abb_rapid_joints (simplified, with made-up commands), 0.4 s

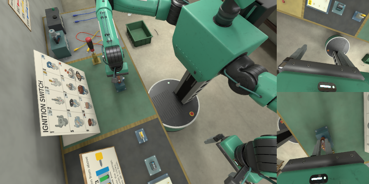R joints 96 37 -95 113 94 -87 5, 511 -122 88, -1 0 -100, 95 -32 -1, 15. L joints 9 105 13 126 116 -99 39, 372 422 255, 0 0 -100, 0 -100 0, 110. Torso joints 580. Base. Camera 631 279 765, -24 -37 -90, -87 49 3
T_ROB_R: MoveAbsJ [95.5,37.2,-95.3,113.3,93.7,-86.5,4.6], v10, fine, tool0;
T_ROB_R: g_MoveTo 14.6;
T_ROB_L: MoveAbsJ [8.9,105.1,13.5,126.0,115.6,-98.6,38.7], v10, fine, tool0;
T_ROB_L: g_MoveTo 110.0;
Set_torso [579.9];
Set_base [0.0,0.0,0.0];

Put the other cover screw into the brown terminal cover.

T_ROB_R: MoveAbsJ [97.0,44.9,-93.9,116.8,95.4,-88.9,4.1], v150, fine, tool0;
T_ROB_R: g_MoveTo 17.6;
T_ROB_L: MoveAbsJ [8.9,105.2,13.6,126.1,115.7,-98.5,38.7], v10, fine, tool0;
Set_base [0.0,-0.2,0.0];
